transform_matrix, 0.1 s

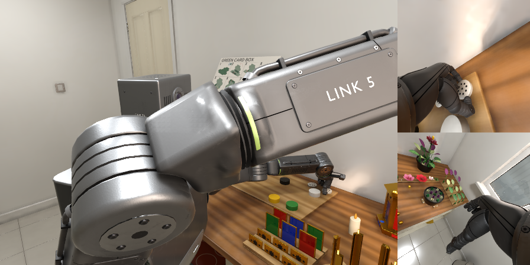R 567 -107 1299, 0 0 -100, 100 0 0, 81, tips 13 -10 103, 18 89 104, 3 90 105, -11 90 102, -24 88 86. L 447 753 867, 0 0 -100, -22 -98 0, 23, tips 13 -14 90, 14 -63 91, 5 -37 60, -8 -34 54, -18 -33 49. Base. Camera 376 -427 1491, -41 87 -29, 91 41 -5
right matrix: 0.002 1.000 -0.001 0.567 1.000 -0.002 -0.001 -0.107 -0.001 -0.001 -1.000 1.299; gripper: 0.081; thumb: 0.013 -0.010 0.103; index: 0.018 0.089 0.104; middle: 0.003 0.090 0.105; ring: -0.011 0.090 0.102; little: -0.024 0.088 0.086
left matrix: 0.975 -0.221 -0.002 0.447 -0.221 -0.975 0.001 0.753 -0.002 -0.001 -1.000 0.867; gripper: 0.023; thumb: 0.013 -0.014 0.090; index: 0.014 -0.063 0.091; middle: 0.005 -0.037 0.060; ring: -0.008 -0.034 0.054; little: -0.018 -0.033 0.049
base: 0.000 0.000 0.000

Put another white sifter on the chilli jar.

right matrix: 0.002 1.000 -0.002 0.568 1.000 -0.002 -0.001 -0.106 -0.001 -0.002 -1.000 1.299
left matrix: 0.976 -0.218 -0.004 0.444 -0.218 -0.976 -0.002 0.753 -0.004 0.003 -1.000 0.887; gripper: 0.008; thumb: 0.013 -0.017 0.090; index: 0.014 -0.060 0.091; middle: 0.005 -0.037 0.057; ring: -0.008 -0.034 0.052; little: -0.018 -0.033 0.048
